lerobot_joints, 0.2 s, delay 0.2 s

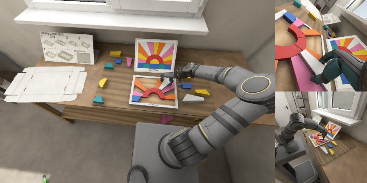R joints 57 46 53 111 0 26 -75, 479 16 49, 0 0 -100, 54 84 0, 47, tips 13 9 105, 18 68 106, 3 70 105. Torso joints 476. Base. Camera 7 165 692, 51 5 -86, 10 -100 0
{"j1.pos": 57.0, "j2.pos": 46.4, "j3.pos": 53.4, "j4.pos": 110.9, "j5.pos": -0.4, "j6.pos": 26.2, "j7.pos": -74.9, "grip.pos": 58, "thumb_x.pos": 13.4, "thumb_y.pos": 9.4, "thumb_z.pos": 104.5, "index_x.pos": 17.7, "index_y.pos": 68.3, "index_z.pos": 105.5, "middle_x.pos": 3.4, "middle_y.pos": 69.8, "middle_z.pos": 105.3, "t1.pos": 475.7, "forward.pos": 0.0, "left.pos": 0.0, "turn_left.pos": 0.0}

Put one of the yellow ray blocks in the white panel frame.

{"j1.pos": 59.4, "j2.pos": 38.9, "j3.pos": 52.1, "j4.pos": 110.5, "j5.pos": 4.8, "j6.pos": 23.7, "j7.pos": -65.4, "grip.pos": 59, "thumb_x.pos": 13.5, "thumb_y.pos": 9.0, "thumb_z.pos": 104.5, "index_x.pos": 17.7, "index_y.pos": 68.5, "index_z.pos": 105.5, "middle_x.pos": 3.4, "middle_y.pos": 68.9, "middle_z.pos": 105.4, "t1.pos": 475.7, "forward.pos": 0.0, "left.pos": 0.0, "turn_left.pos": 0.0}
